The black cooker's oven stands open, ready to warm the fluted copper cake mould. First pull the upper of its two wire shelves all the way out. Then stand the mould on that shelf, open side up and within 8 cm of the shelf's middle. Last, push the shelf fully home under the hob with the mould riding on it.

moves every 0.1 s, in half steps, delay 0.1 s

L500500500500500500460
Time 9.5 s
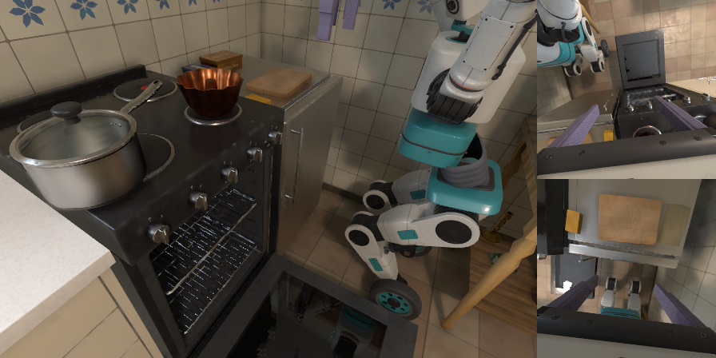C539 R557538506500600500552500585128e625501517 L533528403500600500448500415128e591496369

L492516491497502508460e499510482
L479538475492504517460e496530453
L466558463487506523500e497542439
L456572455484508530500
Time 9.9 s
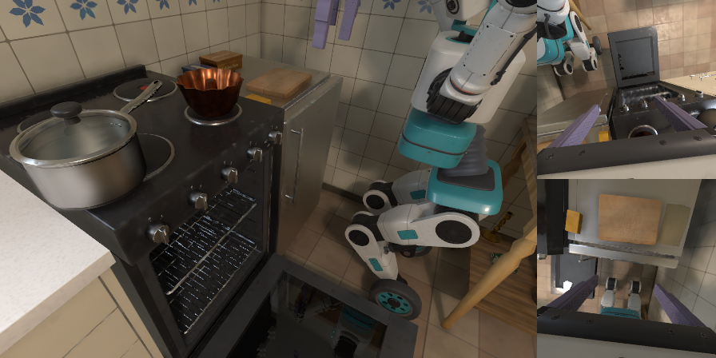C539 R557538506500600500552500585128e625501518 L530533399491600496446492416120e590499365

L455580451482508532460
L454584448481508531472
L451586449481508531500
L453586453482508529500
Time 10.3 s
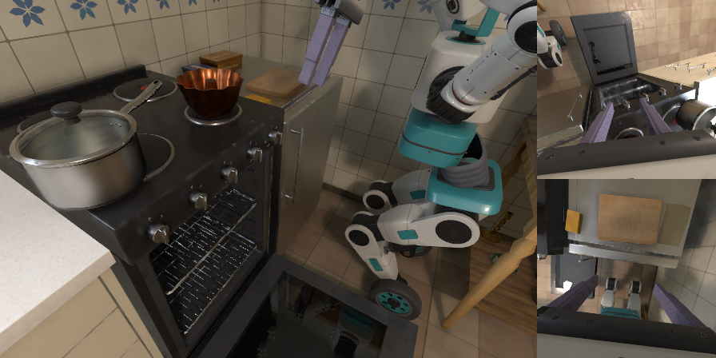C539 R557538506500600500552500585128e625501518 L520551388468593483446468422061e592510351

L455588454482508526500
L456590455480508525500e510548467
L460592458481506524500e513534477
L463592460482506519500
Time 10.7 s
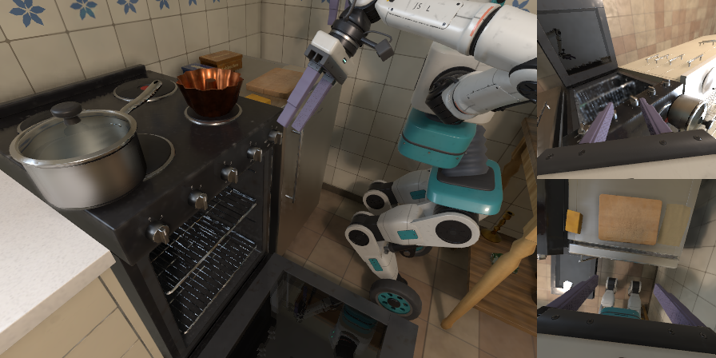C539 R557538506500600500552500585128e625501518 L510571379449582474450447432061e594523341

L463594463482506516500
L466596465483504515500
L470598471486504512500
L470600476485506509500
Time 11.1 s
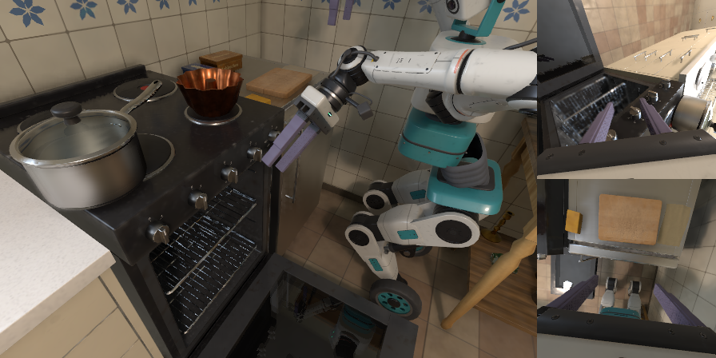C539 R557538506500600500552500585128e625501518 L502592371438571467455433441061e593527339

L474602482483508509500
L477604487483510509500
L478604493483512512500
L477602500483514515500
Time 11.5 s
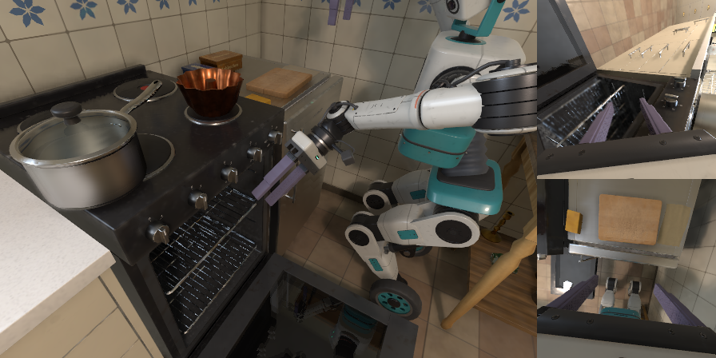C539 R557538506500600500552500585128e625501518 L496615369431562464456424453061e582535339

L479598507481518518500
L480594512480522522500
L481588518481524524500
L481580521481524524500
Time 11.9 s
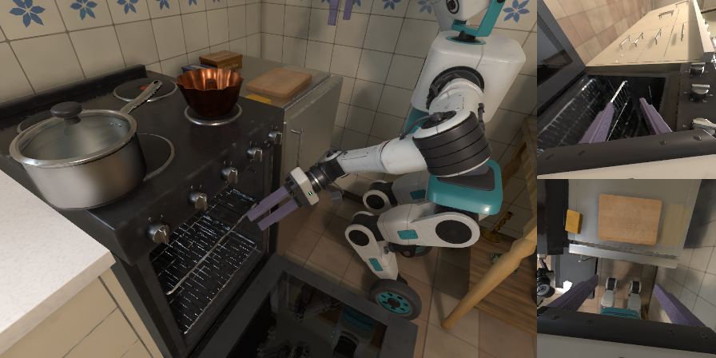C539 R557538506500600500552500585128e625501518 L492636371418546467462412470061e570553340

L481572524483526525500
L480570525483526525500
L476568527483524525500
L472566529484524526500
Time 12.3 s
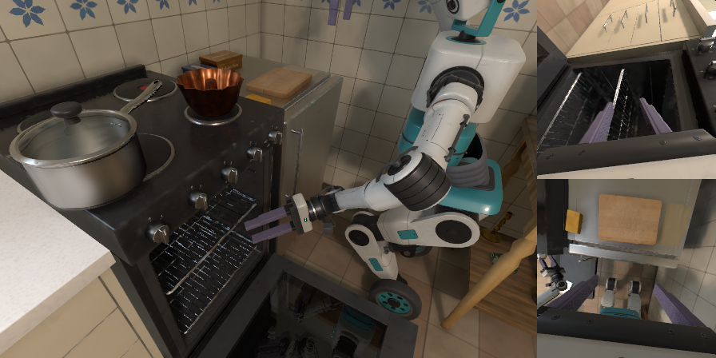C539 R557538506500600500552500585128e625501518 L488653376406526479476404488061e566575344

L459566526487524523500
L440566521487522520500
L426552516489516514500
L423536508494508508500
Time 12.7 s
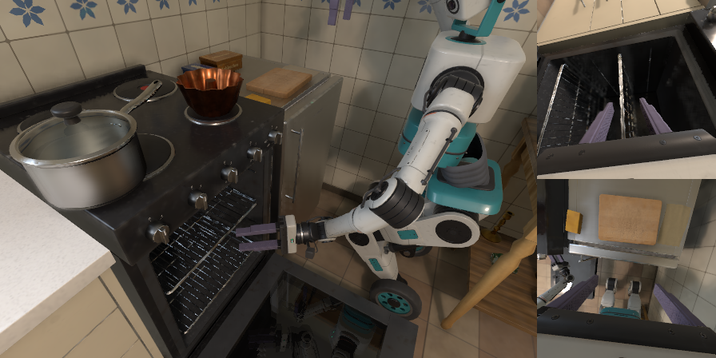C539 R557538506500600500552500585128e625501518 L477668381401508493492400502061e567596352

L426518500
L438510497500502500500
L450504496
L460502496
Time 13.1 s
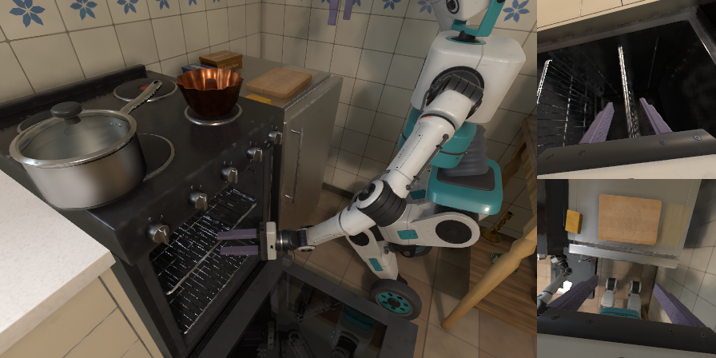C539 R557538506500600500552500585128e625501518 L463672382400505496495400504061e565605361

L471498498
hold
hold
L500500500
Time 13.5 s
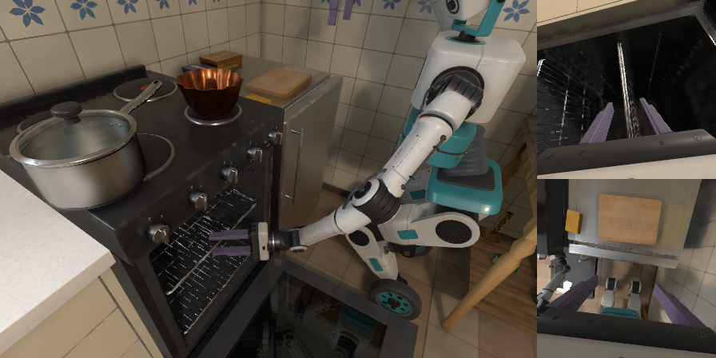C539 R557538506500600500552500585128e625501518 L458672381400506496494400504061e563607364

L500500500500500500460
L500500500500500500460
L500500500500500500460
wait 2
L500500500500500500460
hold
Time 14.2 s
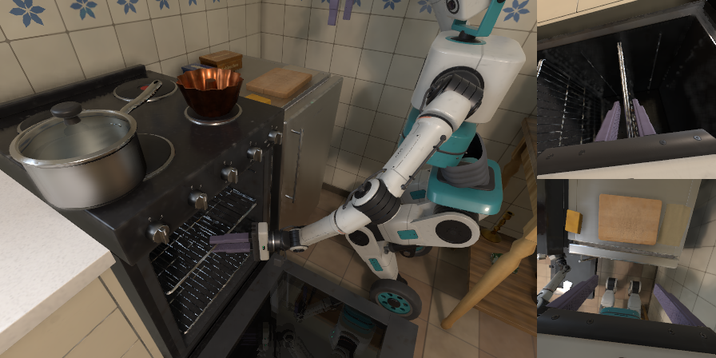C539 R557538506500600500552500585128e625501518 L458672381400506496494400504021e563607364

hold
hold
L513504493
L535504479e504478472
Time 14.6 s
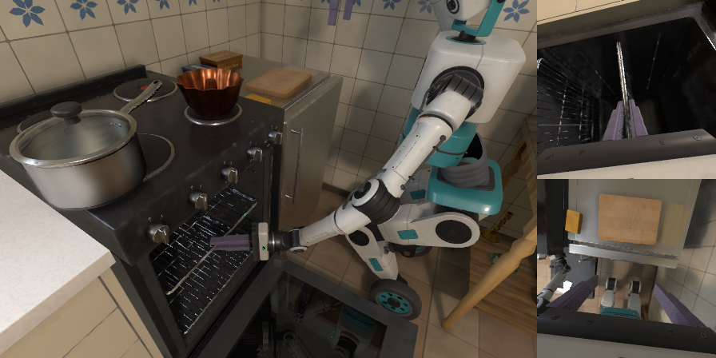C539 R557538506500600500552500585128e625501518 L458672381400504496496400503013e564607365

L556504465
L572502455
L581502449
L586502446
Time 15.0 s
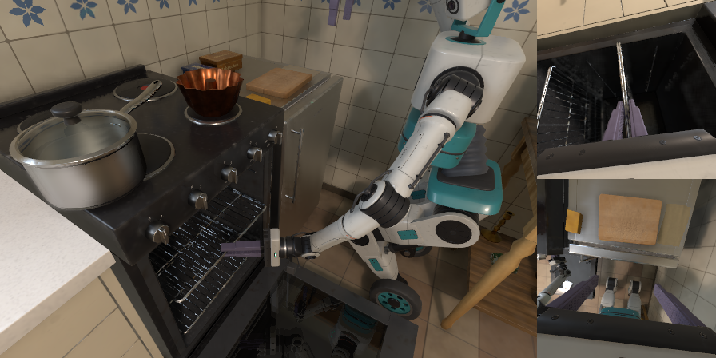C539 R557538506500600500552500585128e625501518 L469672375400504496496400503013e566603358

L588502444
L589502443
L588500444
L586500443
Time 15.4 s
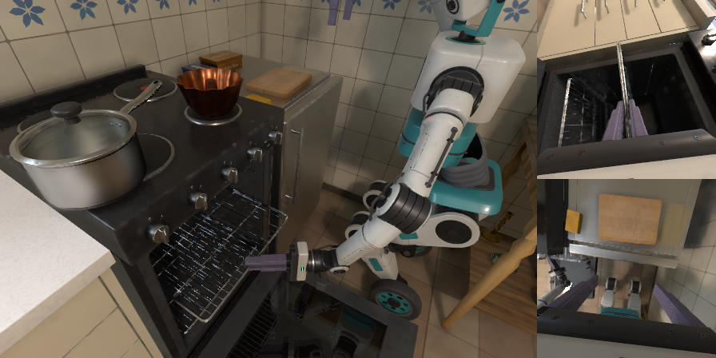C539 R557538506500600500552500585128e625501518 L489672363400504496496400503013e572597349

L577500448
L566500455
L553500463
L542498470
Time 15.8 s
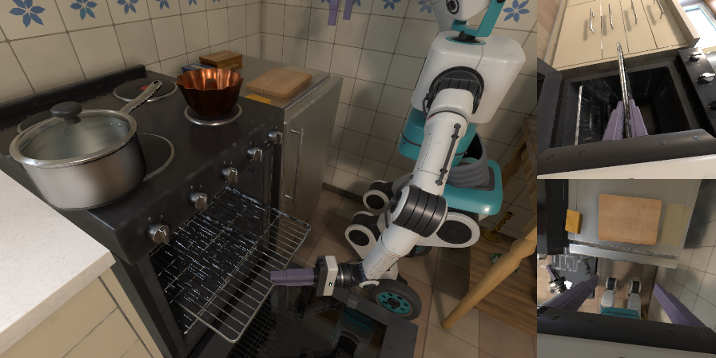C539 R557538506500600500552500585128e625501518 L506672352400504496496400503013e576595345

L533498475
L523498480e495486496
L514498486
hold
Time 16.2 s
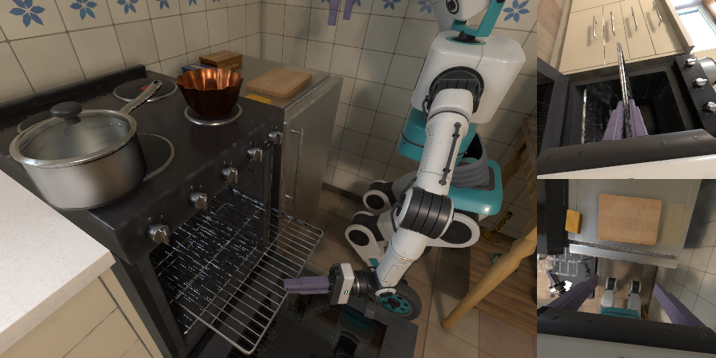C539 R557538506500600500552500585128e625501518 L514672348400504496496400503013e577594344

hold
L507498491498498496533
L505498491
hold
L510498490497498495500
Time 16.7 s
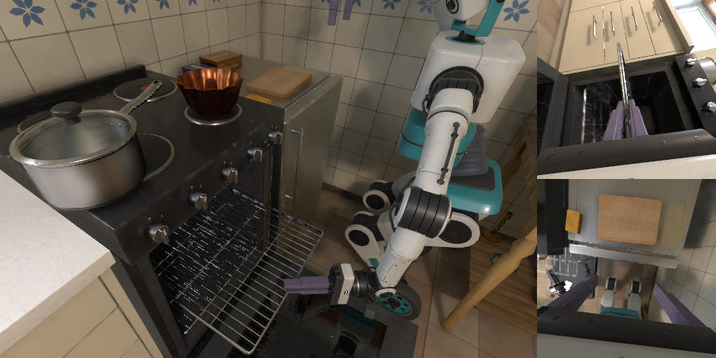C539 R557538506500600500552500585128e625501518 L514672347400504497496400503013e577594344

L528496494498498493500
L547488486498494493500
L546470483495490491500
L533454488490486487500
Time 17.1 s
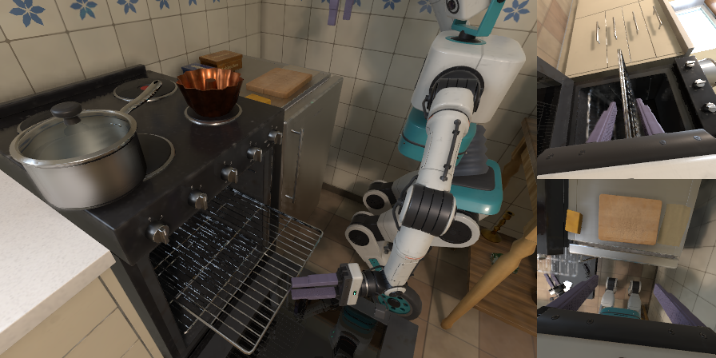C539 R557538506500600500552500585128e625501518 L520670345400508494492400505046e577591342

L507436491486482482500
L487424494483478479500
L470416499483478479500
L460412502486480479500
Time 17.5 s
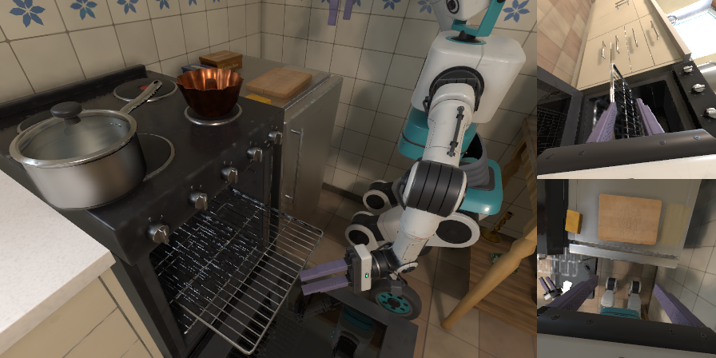C539 R557538506500600500552500585128e625501518 L523657342404520479478403512046e571572340

L453412504488482480500
L453412508489482481500
L452414513489484481500
L453414514491486483500
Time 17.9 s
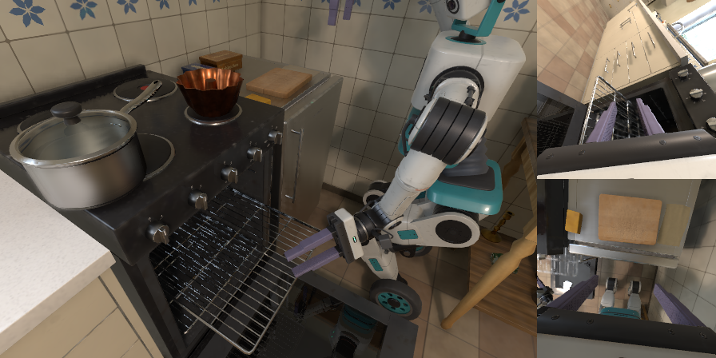C539 R557538506500600500552500585128e625501518 L513638343413531463460410517046e568546343

L454414517492488484500
L455414521492490484500
L459414526494492482500
L461414530496494482500
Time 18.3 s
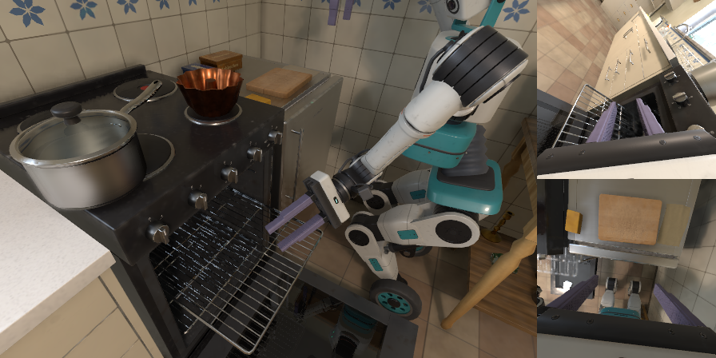C539 R557538506500600500552500585128e625501518 L503619347422540452447417518046e573525349

L466414539501498483500
L471416546502500484500e547448522
L477418551505504484500e553478494
L482422558510506485500e551500474
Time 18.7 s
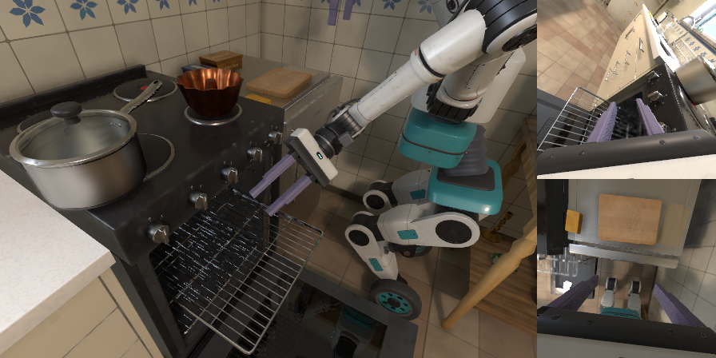C539 R557538506500600500552500585128e625501517 L495599356429549450436425518046e581510356

L487422564511510486500e539518464
L492426571512512484500e523530462
L497430574516514482500e511518480
L499432578518516481500e504500498
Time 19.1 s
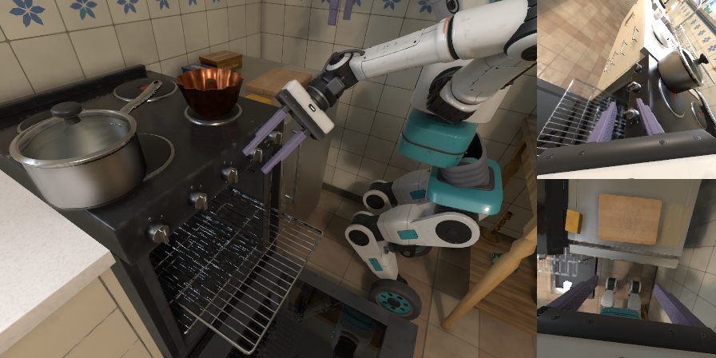C539 R557538506500600500552500585128e625501518 L493582370432561460429432516046e589513349

L501432582518518481500
L503436584519518479500
L501438585522516479500
L501440585523516477500
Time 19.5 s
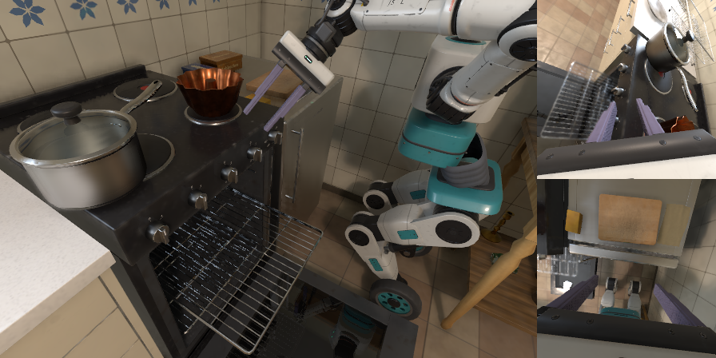C539 R557538506500600500552500585128e625501518 L493567388438575477421441517046e588511351

L497442584521518476500
L491446585520518475500
L480458586520516475500
L470472583517512478500e434494560
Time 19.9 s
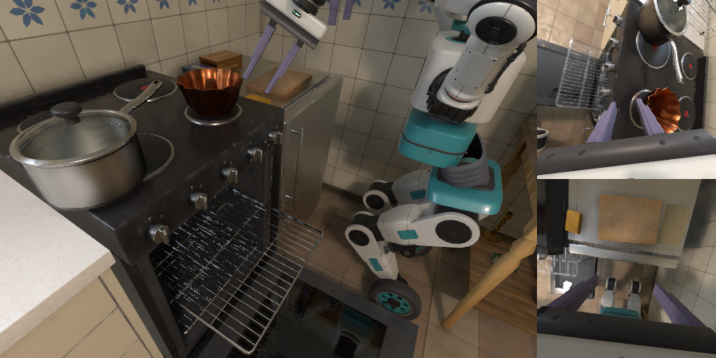C539 R557538506500600500552500585128e625501518 L492554406452588497414454519046e580508359

L462492564511508486500e442504551
L462508541508504493500e459504539
L474508520
hold
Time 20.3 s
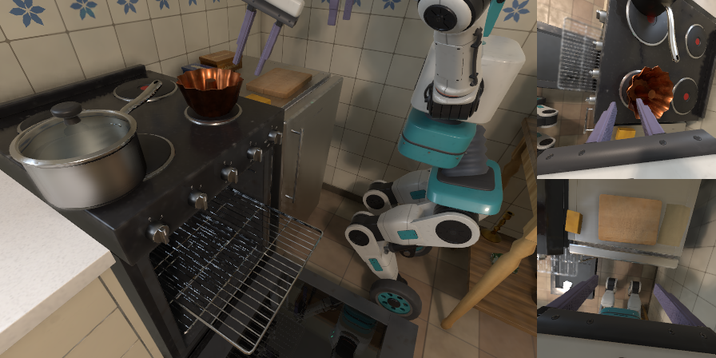C539 R557538506500600500552500585128e625501518 L485551420464593508409463521046e567507371

hold
hold
hold
L500500500
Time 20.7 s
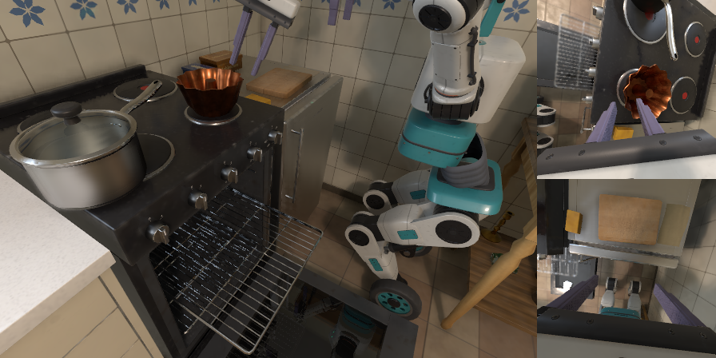C539 R557538506500600500552500585128e625501518 L484552421464593509410463521046e567507372

L496514502
L486538504
L479556504
L476560504
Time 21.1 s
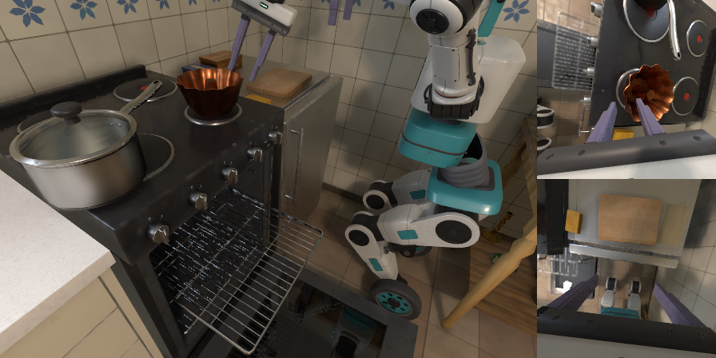C539 R557538506500600500552500585128e625501518 L482557422463593509410462521046e566508371

L479556504
L483548505
L488534503
hold
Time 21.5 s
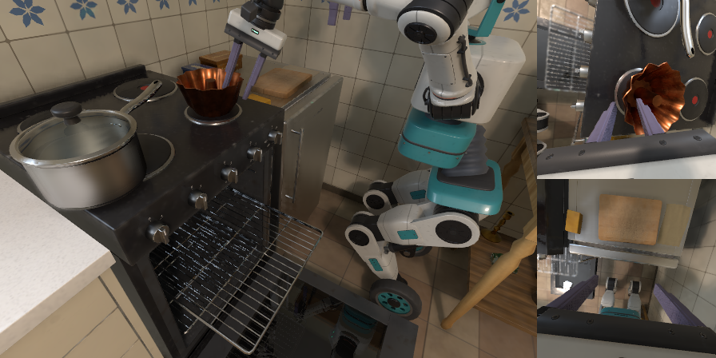C539 R557538506500600500552500585128e625501517 L478568423464593509410463521046e562512371

L500502500
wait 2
L500500500500500500460
L500500500500500500460
L500500500500500500460
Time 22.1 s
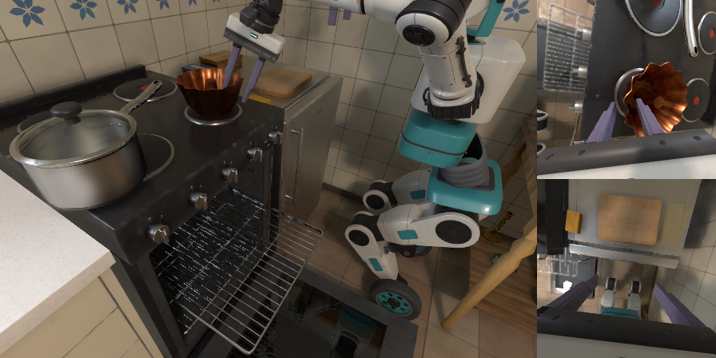C539 R557538506500600500552500585128e625501518 L477569423463593509410462521046e561512371

hold
L500500500500500500460
hold
hold
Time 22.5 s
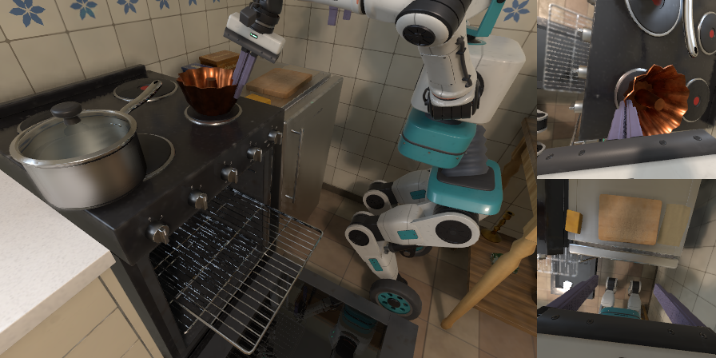C539 R557538506500600500552500585128e625501518 L477569423463593509410462521003e561512371

hold
L500490500
L503476500
L504462498
L505454497
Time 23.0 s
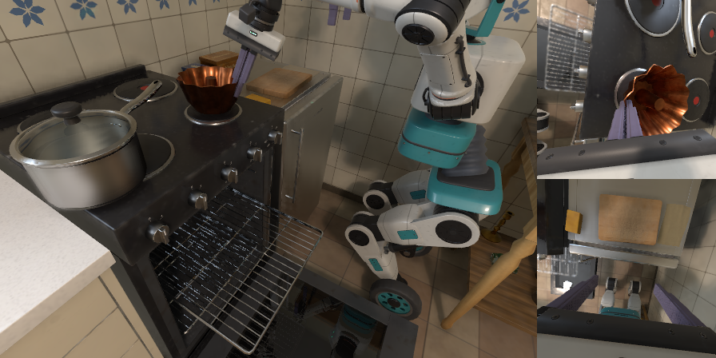C539 R557538506500600500552500585128e625501518 L478568423464593509409463521003e561512372

L505462497
L503480500
hold
hold
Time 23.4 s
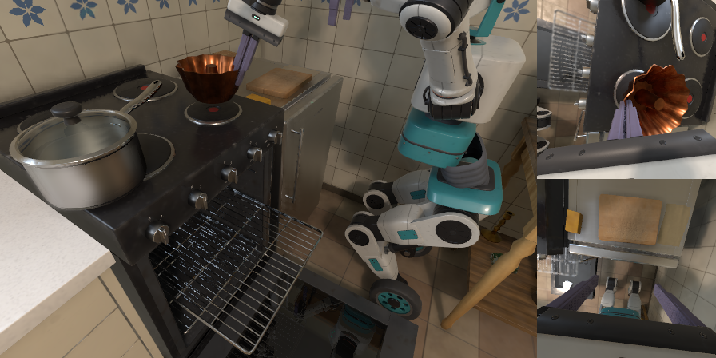C539 R557538506500600500552500585128e625501518 L479560422464593509409463521003e563510372

L522490479500502503500
L544482454500504503500
L559482432502504501500e547518428
L566490420501504498500e551530423
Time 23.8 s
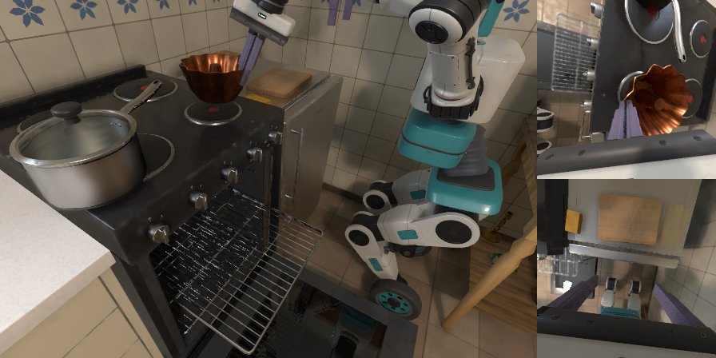C539 R557538506500600500552500585128e625501518 L483559417463592509410462522003e567511366

L568498414
L566502410498504499500
L561508413498504499500
L556512419
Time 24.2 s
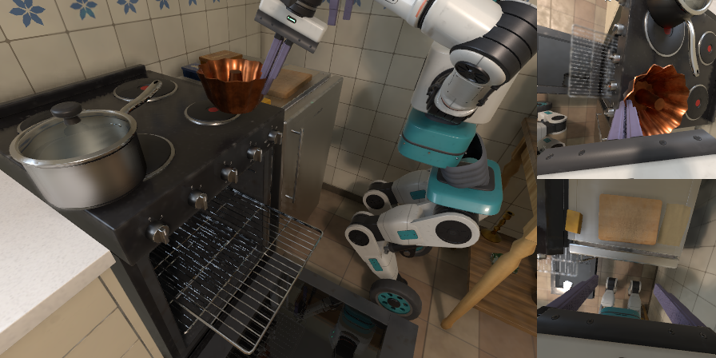C539 R557538506500600500552500585128e625502517 L497558399463592511411462524003e577522348

L552518424498504499500e543558452
L551522426e564526464
L551526423498502499500e579518468
L552538419498504499500e585526470
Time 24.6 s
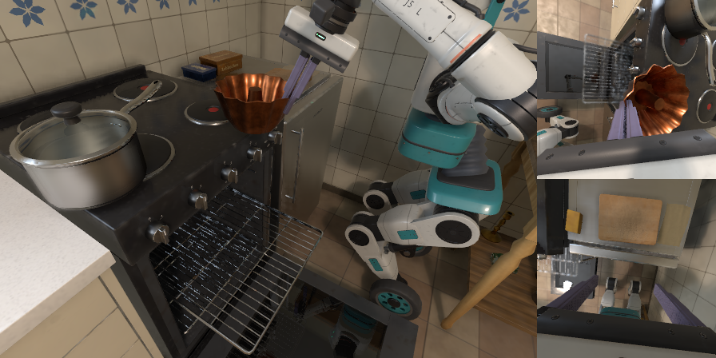C539 R557538506500600500552500585128e625501518 L509562382464593512411462527003e588535337

L549552419501504498500e588528476
L544566422501502498500
L535576431500502500500
L524586440498504499500
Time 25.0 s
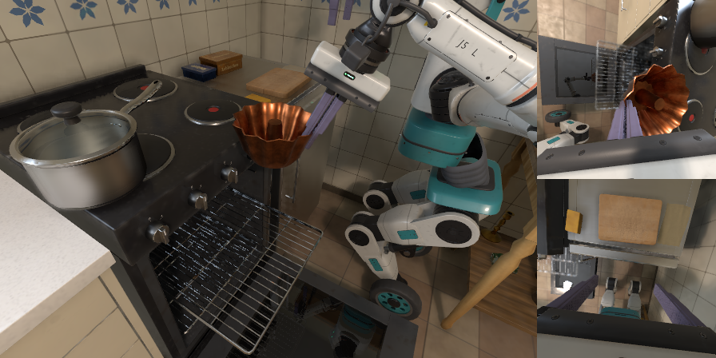C539 R557538506500600500552500585128e625501518 L519573365466593513412463529003e607541331

L517592450498504499500
L511596457
L503600467499502502500
L494604475500504500500
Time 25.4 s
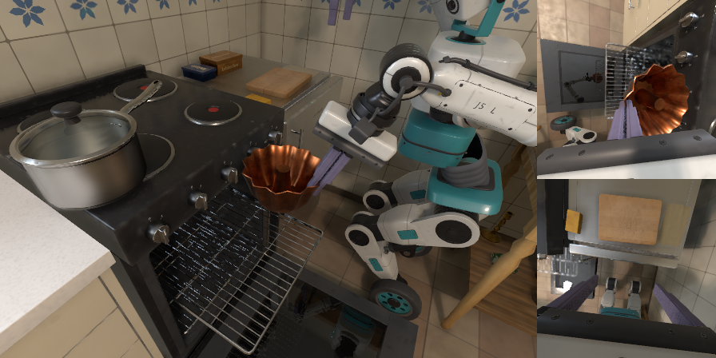C539 R557538506500600500552500585128e625501518 L523594354467593514412464531003e618547330

L485604483
L478602493502502501500
L472600500500504503500e468502498
L462596513e448506497
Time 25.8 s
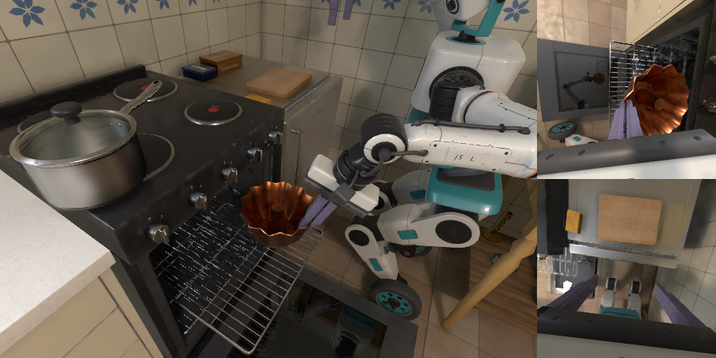C539 R557538506500600500552500585128e625501518 L520617350467593515413464533003e617551330

L451590523500502500500
L439576538
L431566548499502502500
L428552555
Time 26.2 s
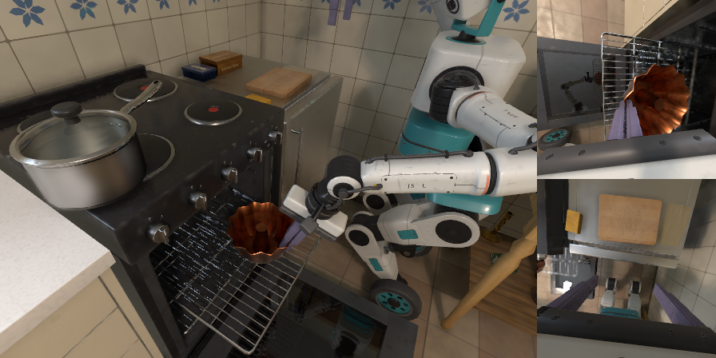C539 R557538506500600500552500585128e625501518 L510638354468593516413465535003e602554329

L435546553502502501500
L448544543
L462542531
L478540518
